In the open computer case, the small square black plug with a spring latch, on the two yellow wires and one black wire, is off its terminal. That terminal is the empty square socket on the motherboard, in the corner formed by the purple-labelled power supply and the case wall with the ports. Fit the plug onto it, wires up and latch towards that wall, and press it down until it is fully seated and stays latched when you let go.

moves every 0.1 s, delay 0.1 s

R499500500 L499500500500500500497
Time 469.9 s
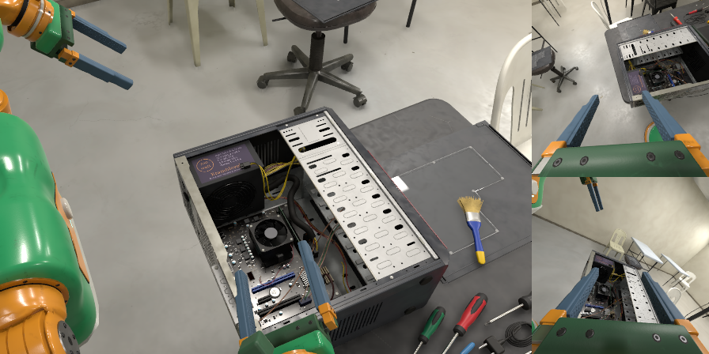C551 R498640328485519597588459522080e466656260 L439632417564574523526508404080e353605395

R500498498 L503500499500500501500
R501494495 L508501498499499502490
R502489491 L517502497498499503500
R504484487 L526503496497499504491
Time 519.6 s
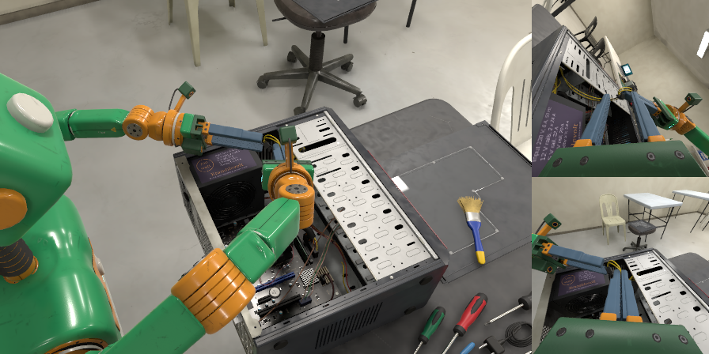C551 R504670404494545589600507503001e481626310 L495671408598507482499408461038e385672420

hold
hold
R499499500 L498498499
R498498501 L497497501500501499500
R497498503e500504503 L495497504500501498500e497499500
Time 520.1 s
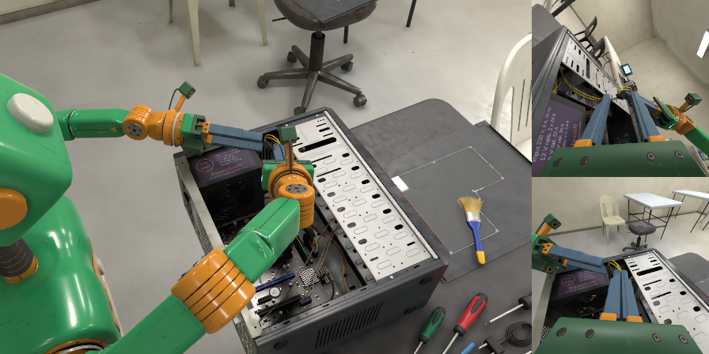C551 R504669405494545589600507503001e481626310 L495671408598507482499408461038e385672420

R496497505e500504504 L494495506500502497500e497503498
R496496506 L493493507499502497500
R496495507 L492492509499503496497
R495495507 L492493510499503495497
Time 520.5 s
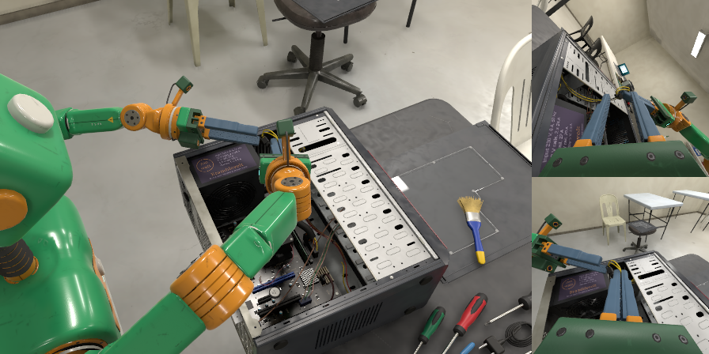C551 R503668407494545589600507503001e480626312 L493669411598503480495407462038e384673419

R495495507 L492494510498503494500
R495496507 L494496509498504493500
R495496507 L495497509498505492500
R496495507 L497497509497506491500
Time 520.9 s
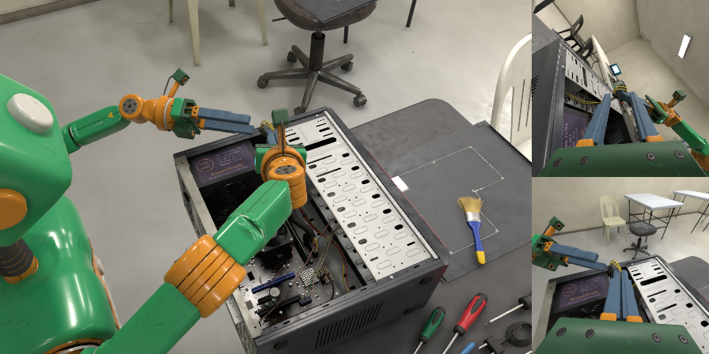C551 R501666411494545589600507503001e478626315 L490667416596495474486407466035e386684415

R496495507e499506507 L497498509497506491500
R496496507 L497498509498505492500
R496495507 L497498507498504493500
R495495507 L498498504498503495500
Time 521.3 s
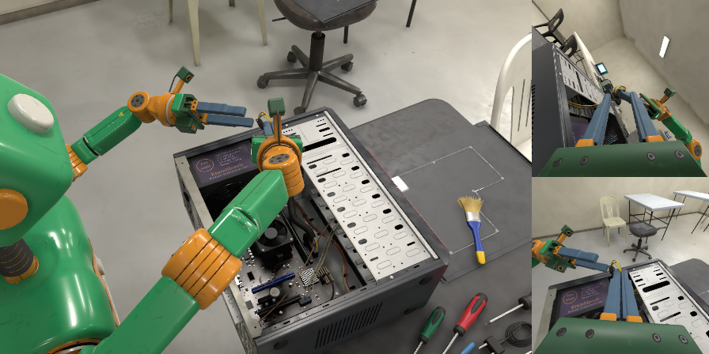C551 R500665415494545589600507503001e477628318 L489666420592481466471409472035e394691412

R495496506 L498498502499502497500
R497497503
R498498501 L499500499500500499500
Re503504501 L500500499
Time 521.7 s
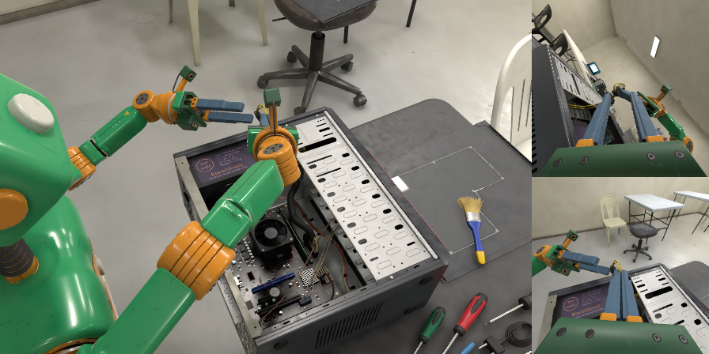C551 R499663418494545589600507503001e475629321 L489666422590476463465410475035e397692412

hold
hold
hold
hold
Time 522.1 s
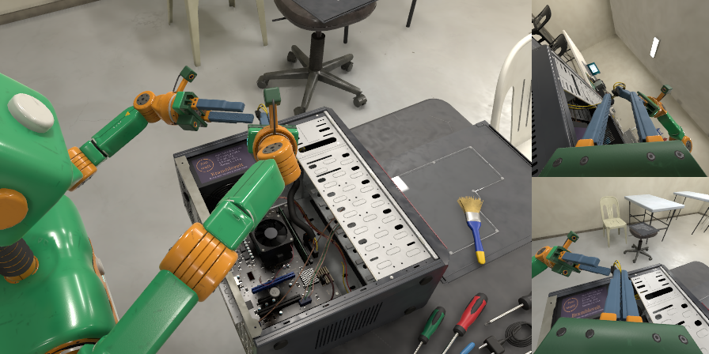C551 R499663419494545589600507503001e476629321 L489666422590475463465410475035e398692411

hold
hold
hold
hold
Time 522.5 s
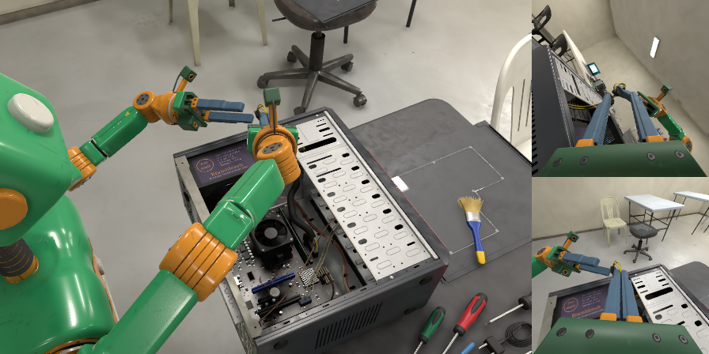C551 R498663419494545589600507503001e476629321 L489666422590475463465410475035e397692411

hold
hold
hold
hold
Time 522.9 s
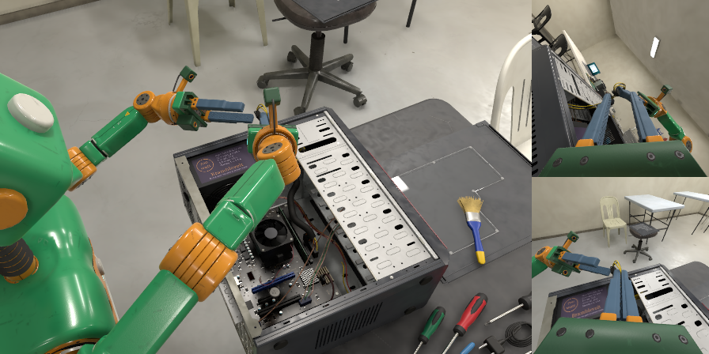C551 R499663419494545589600507503001e476629321 L489666422590475463465410475035e397692411

hold
hold
L500500499500502500500
L502501500500504499497
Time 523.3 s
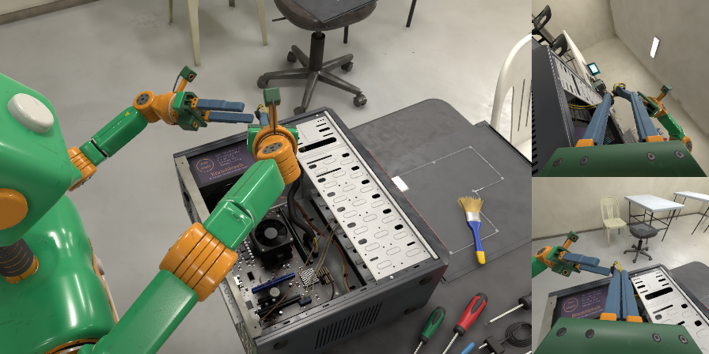C551 R498663419494545589600507503001e476629321 L489666422590475463465410475035e397692411

L504502501499507497500
L505503501499508496500
L505502501499508496500
L505501500500507497500
